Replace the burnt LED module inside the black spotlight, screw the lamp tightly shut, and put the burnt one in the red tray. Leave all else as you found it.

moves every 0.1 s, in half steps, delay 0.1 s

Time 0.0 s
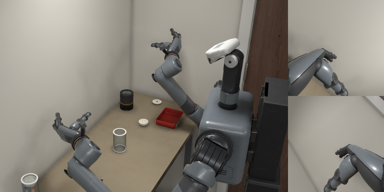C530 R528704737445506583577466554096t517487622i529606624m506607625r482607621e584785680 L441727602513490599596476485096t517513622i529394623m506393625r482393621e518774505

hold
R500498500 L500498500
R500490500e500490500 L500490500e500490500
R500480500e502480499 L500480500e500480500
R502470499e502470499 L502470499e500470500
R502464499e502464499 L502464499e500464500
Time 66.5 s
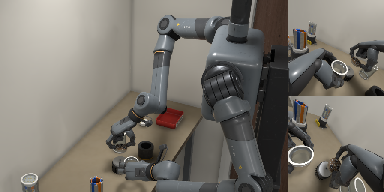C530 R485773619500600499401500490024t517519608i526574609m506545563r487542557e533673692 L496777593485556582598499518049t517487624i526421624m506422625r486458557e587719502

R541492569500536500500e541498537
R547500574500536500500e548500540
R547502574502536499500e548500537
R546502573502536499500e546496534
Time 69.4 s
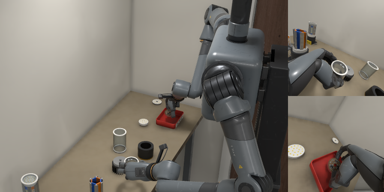C530 R540788708500600500490500599024t517518608i526574609m506545563r486543556e584667716 L496776593485556582598499518049t516487623i526421624m506422625r486458557e587719502

R502528516
R501538512 Lt503477496
R500536507
R501528502
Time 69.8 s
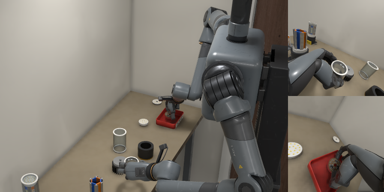C530 R541794711500600500490500599024t517518608i526574609m506545563r486543556e583671715 L496776593485556582598500518049t516487623i526421624m506422625r486458557e587719502

R500520500e505520497
R500514500e508516497
Re506510498
hold
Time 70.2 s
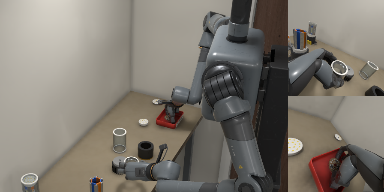C530 R540798712500600500489500599025t517519607i526574609m506545563r486543556e583675714 L497776593485556582598499518049t517487624i526421624m506422625r486458557e587719502

hold
hold
R500500500
hold
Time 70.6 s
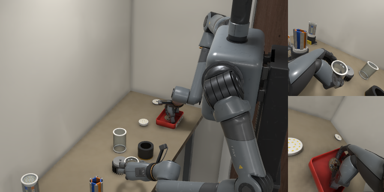C530 R540798712500600500489500599025t517519607i527575609m506545563r486543556e583675714 L496776593485556582598500518049t517487624i526421624m506422625r486458557e587719502

hold
hold
R500500500
hold
hold
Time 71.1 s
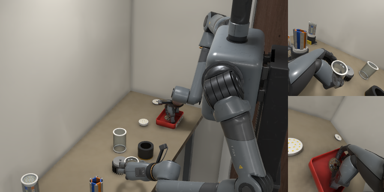C530 R540798712500600500489500599025t518519607i527574609m506545563r486543556e583675714 L497776593485556582598500518049t517487624i526421624m506422625r486458557e587719502

hold
R500500500
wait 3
R501504502500502500500t501505499i500496499
R503506500500504500500t500502500i500498500
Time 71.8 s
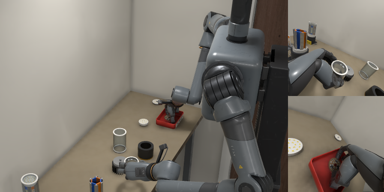C530 R540798712500600500489500599024t518519608i526574609m506545563r486543556e583675714 L496776593485556582598499518049t517487624i526421624m506422625r486458557e587719502

R503506500t500499500i500501500
R503506500500502500500i500501500
R500502500500504500500t500498501i500502500
R500496500t500497501i500502500
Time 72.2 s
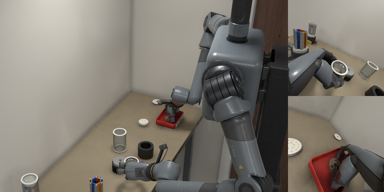C530 R541798712500600500492500600026t517518607i527576609m506545563r486543556e583675714 L497776593485556582598499518049t517487624i526421624m506422625r486458557e587719502

R499482498500502500500t500497501i500502501
R500468503t500497501m500500501r500500501 L502500499
R494448516i500501500m500499505r500499505
R485438535m500498507r500497506
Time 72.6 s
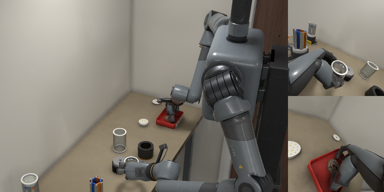C530 R541795712500600500493500600030t517515608i527578610m506545563r486543556e584673715 L496776593485556582598500518049t517487624i526421624m506422625r486458557e587719502

R474456564m500498507r500498507
R467484589m500500506r500499506
R462502602500502500500m500501505e486494500
R460506604r500500503e480504499
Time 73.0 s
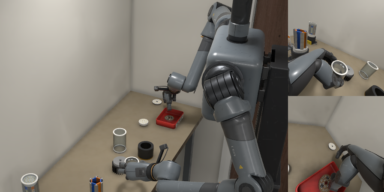C530 R536786725500600500494500600030t517514609i527579609m506543571r487540564e587665716 L497777593485556582598500518049t517487624i526421624m506422625r486458557e587719501

R461510598e474510498
R466512587m500500501
R478514562
R489514537
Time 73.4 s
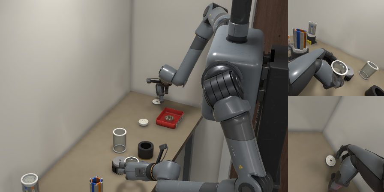C530 R528788746500600500494500600031t517514609i527579609m506544575r487540567e582667716 L497777593485556582598499518049t517487624i526421624m506422625r486458557e587719502

hold
R500502503501502502500
hold
hold
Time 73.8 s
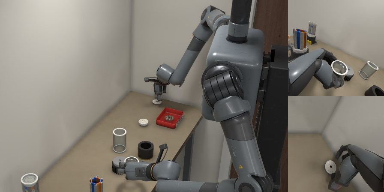C530 R526790751500600500495500600031t517514609i527579609m506544575r487540567e580669715 L497777593485556582598499518049t517487624i526421624m506422625r486458557e587719502

R500512503t500497503i500503504
R500526507t500496505i500504507
R501534509t500497504i500504506
R500534507t500498503
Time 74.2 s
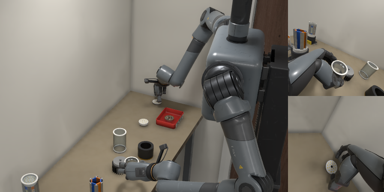C530 R526793751500600500495500600035t517511611i527581613m506544575r487540567e579671715 L497777593485556582598499518049t517487624i526421624m506422625r486458557e587719502

R500526503
R500516500
R502508499
hold
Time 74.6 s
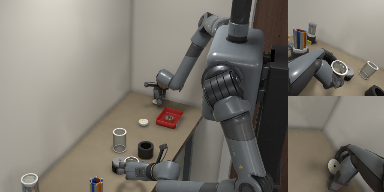C530 R526798752500600501495499600037t517510614i527583616m506544575r487540567e578676714 L497777593485556582598500518049t517487624i526421624m506422625r486458557e587719502

hold
R500506497t500502496i500497496
R501504494t500508493i499492493
Rt500512494i499488494
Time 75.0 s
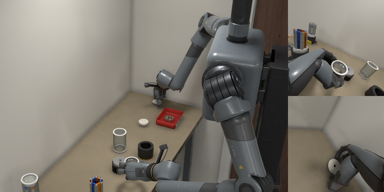C530 R526798752499600501495499600037t517510614i527583615m506544575r487540567e578676714 L497777593485556582598499518049t517487624i526421624m506422625r486458557e587719501

Rt500511497i499489497
Rt500500501i500502501
Rt501500501i500501500m500500498r500500498
Ri500500499m500500497r500500497
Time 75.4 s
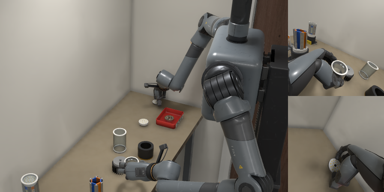C530 R526799752500600500495500600025t517518609i526575610m506544575r487540567e578676714 L497777593485556582598500518049t517487624i526421624m506422625r486458557e587719502

Rt501502498i500496497
Rt501504498i500494498m500500497r500500497
Rm500500497r500500497
Rt500505499m500500497
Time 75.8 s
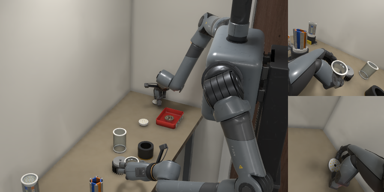C530 R526799752500600500495500600025t517517608i527574608m506544571r487541563e578676714 L497777593485556582598499518049t517487624i526421624m506422625r486458557e587719502

Rm500500497r500501498
Rt500506499i499495499m500500497r500501498
R500490500t501507498i500494498m500500497r500500497
R499476496500498500500
